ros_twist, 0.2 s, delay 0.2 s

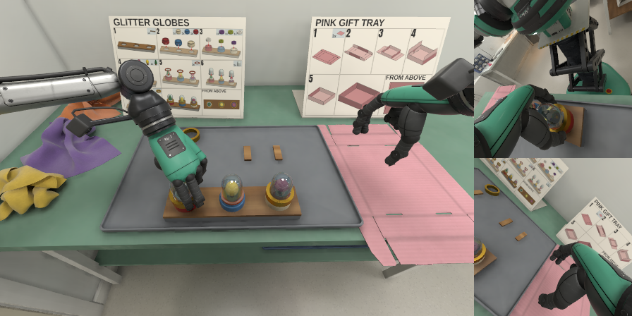R 452 -260 165, 0 0 -100, 98 19 0, 69, tips 15 5 124, 24 89 125, 6 89 126, -10 40 66, -22 40 59. L 406 108 67, 1 -2 -100, 77 64 -1, 50, tips 16 -13 124, 23 -79 125, 6 -78 126, -10 -43 56, -22 -41 51. Base. Head 0 35. Camera 179 0 418, 68 0 -74, 0 -100 0

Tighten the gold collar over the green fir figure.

right_twist: {linear: {x: 0.000, y: 0.000, z: 0.000}, angular: {x: 0.00, y: 0.00, z: 0.00}}
right_gripper: {position: 0.069}
right_thumb: {thumb_x: 0.000, thumb_y: 0.000, thumb_z: 0.000}
right_index: {index_x: 0.000, index_y: 0.000, index_z: 0.000}
right_middle: {middle_x: 0.000, middle_y: 0.000, middle_z: 0.000}
right_ring: {ring_x: 0.000, ring_y: 0.000, ring_z: 0.000}
right_little: {little_x: 0.000, little_y: 0.000, little_z: 0.000}
left_twist: {linear: {x: 0.000, y: 0.000, z: 0.000}, angular: {x: -0.01, y: -0.02, z: -1.11}}
left_gripper: {position: 0.035}
left_thumb: {thumb_x: 0.000, thumb_y: 0.000, thumb_z: 0.000}
left_index: {index_x: 0.000, index_y: 0.000, index_z: 0.000}
left_middle: {middle_x: 0.000, middle_y: 0.000, middle_z: 0.000}
left_ring: {ring_x: 0.000, ring_y: 0.000, ring_z: 0.000}
left_little: {little_x: 0.000, little_y: 0.000, little_z: 0.000}
cmd_vel: {linear: {x: 0.000, y: 0.000}, angular: {z: 0.00}}
head: {pan: 0.00, tilt: 0.00}
